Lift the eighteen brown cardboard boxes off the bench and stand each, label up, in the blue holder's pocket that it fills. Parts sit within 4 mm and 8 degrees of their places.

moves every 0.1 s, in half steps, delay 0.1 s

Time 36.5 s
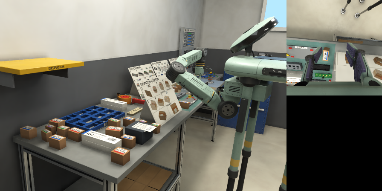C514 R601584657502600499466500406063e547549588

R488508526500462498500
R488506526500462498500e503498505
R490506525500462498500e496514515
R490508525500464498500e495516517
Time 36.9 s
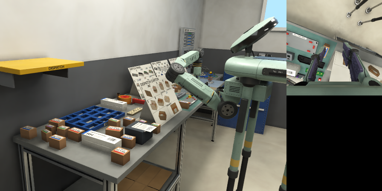C514 R598586662504600499494500400051e547551591

R490508525500462498500e501502508
R490506525502462498500e506492501
R490506525502462498500e506494501
R488506524500464498500e498512512
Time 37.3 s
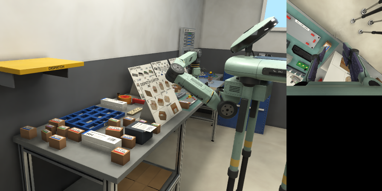C514 R596587668505600501522500402051e548550593

R488506524500464498500e495518517
R490506525502462498500e500508512
R490508523502462500500
R490506523502464500500
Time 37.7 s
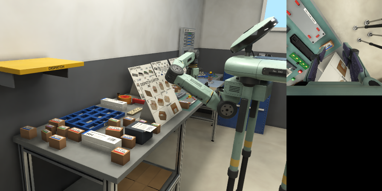C514 R593589674505600503551500414051e548552595

R490506527502462498500e500506510
R488508526502462498500e495522517
R488508524502464498500e498514514
R490506525502464498500
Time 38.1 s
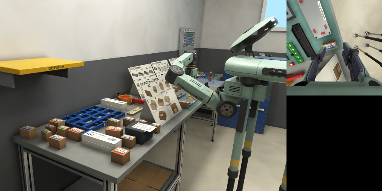C514 R591590679506600506571500430051e548554598

R490506523502464498500
R488506524502462498500e505500509
R488506526502462498500e499516516
R490506525502464500500e499516516
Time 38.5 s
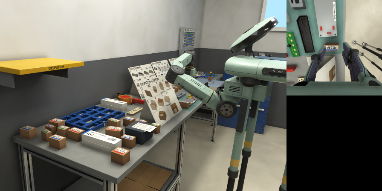C514 R589592684505600508588500452051e549555600

R490506525502462500500
R490508525502462500500
R490508525502462498500
R488506524504464499500e505502509
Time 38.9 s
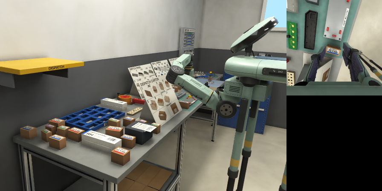C514 R587593689503599511598500479051e550555603

R488506524504464501500e501518518
R490506525502464500500e503516521
R490508525502462500500e507504517
R488506524502462500500
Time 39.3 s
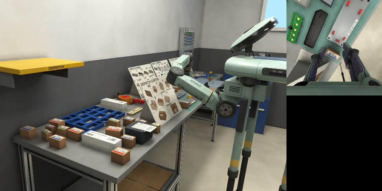C514 R584595695499599513600500506051e551557606

R488506524502464500500
R488506524504462501500
R490508525504462503500
R490506525502462502500e511500518
